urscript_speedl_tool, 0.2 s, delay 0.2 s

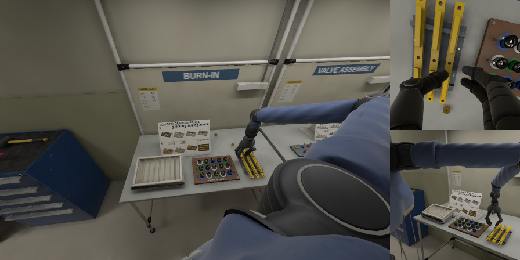R 370 803 653, -1 100 -1, -97 -1 -24, 28, tips 0 -26 177, 15 25 179, -15 24 178. Base. Camera 887, 0 64 77, 100 0 0

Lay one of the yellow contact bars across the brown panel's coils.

speedl(in_tool([-0.009, -0.016, 0.006, -0.01, -0.04, 0.12]), a=5)
rq_move(208)
set_thumb([0.000, 0.000, 0.000])
set_index([0.000, 0.000, 0.000])
set_middle([0.000, 0.000, 0.000])
set_base([0.000, 0.000, 0.00])
